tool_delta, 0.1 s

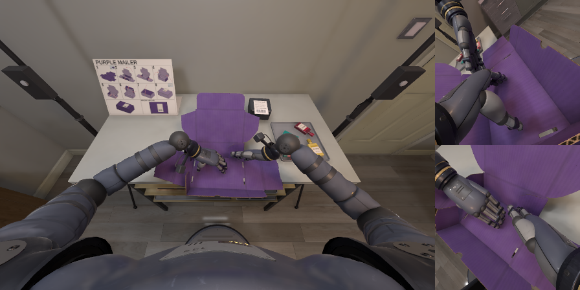R 93 560 265, -50 68 -54, -29 46 84, 29, tips 55 104 74, 27 143 97, 4 153 102, -18 145 97, -40 123 85. L -28 610 293, 3 100 -4, -100 4 5, 96, tips 15 12 123, 21 -106 124, 3 -108 125, -12 -107 122, -28 -104 102. Base. Head 0 54. Camera 920, 0 81 58, 100 0 0

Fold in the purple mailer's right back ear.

R499484504503500501501t500500499i500500500m500500500r500500500l500500500 L500502512498502499493t501496501i500500500m499503501r500500500 B500500500 E499500
